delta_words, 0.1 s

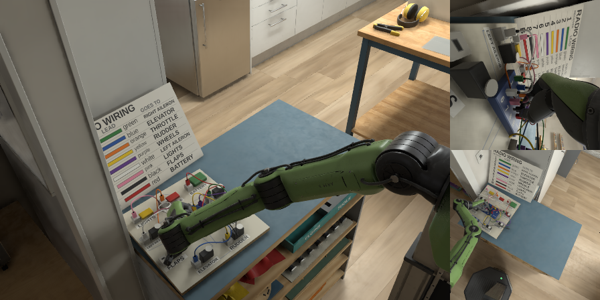R -138 997 831, 53 67 51, -65 -6 76, 0, tips 14 40 124, 18 56 126, 6 45 63, -10 44 55. Base. Camera 1941, -3 66 75, 100 4 0

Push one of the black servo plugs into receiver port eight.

R down 2 near 1 tipaway 0t503519493i502479491m500500500r500500500 B500500500
